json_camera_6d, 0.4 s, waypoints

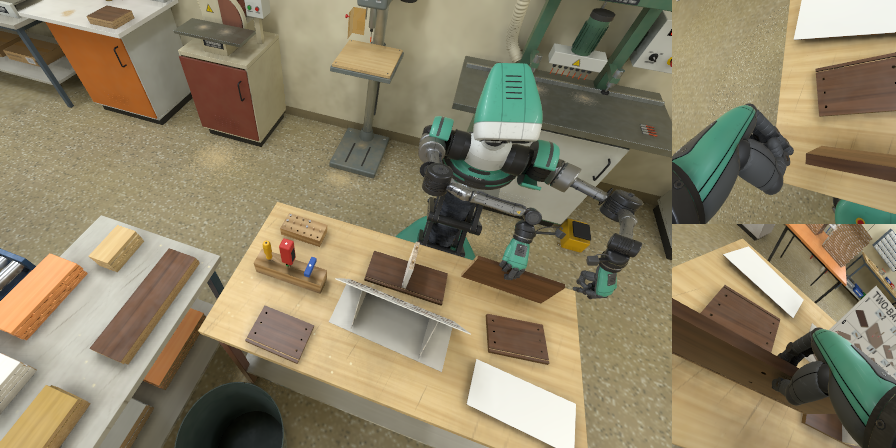R 618 174 1211, -3 60 80, -34 74 -58, 9, tips 15 34 124, 25 57 126, 6 58 125, -10 42 57, -22 42 51. L 812 217 1146, -20 28 94, -25 -94 23, 0, tips 21 -44 80, 18 -47 124, 6 -44 74, -10 -41 66, -22 -39 60. Base. Camera 1209, 3 -60 -80
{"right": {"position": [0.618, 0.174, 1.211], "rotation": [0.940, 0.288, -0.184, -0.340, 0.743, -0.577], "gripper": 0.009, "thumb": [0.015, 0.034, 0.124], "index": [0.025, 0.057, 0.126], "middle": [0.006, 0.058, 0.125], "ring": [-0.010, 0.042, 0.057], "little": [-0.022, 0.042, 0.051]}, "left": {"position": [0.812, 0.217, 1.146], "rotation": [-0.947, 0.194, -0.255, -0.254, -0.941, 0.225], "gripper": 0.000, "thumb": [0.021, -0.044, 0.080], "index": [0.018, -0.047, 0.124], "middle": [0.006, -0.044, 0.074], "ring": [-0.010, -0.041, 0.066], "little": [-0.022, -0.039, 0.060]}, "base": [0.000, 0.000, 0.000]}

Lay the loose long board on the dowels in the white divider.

{"right": {"position": [0.618, 0.170, 1.205], "rotation": [0.937, 0.299, -0.182, -0.348, 0.742, -0.573], "gripper": 0.000, "thumb": [0.024, 0.085, 0.090], "index": [0.017, 0.029, 0.111], "middle": [0.004, 0.034, 0.110], "ring": [-0.011, 0.043, 0.056], "little": [-0.021, 0.041, 0.052]}, "left": {"position": [0.813, 0.217, 1.146], "rotation": [-0.945, 0.198, -0.261, -0.258, -0.940, 0.222], "gripper": 0.000, "thumb": [0.021, -0.044, 0.080], "index": [0.018, -0.047, 0.125], "middle": [0.007, -0.044, 0.074], "ring": [-0.010, -0.040, 0.067], "little": [-0.023, -0.039, 0.061]}, "base": [0.000, 0.000, 0.000]}
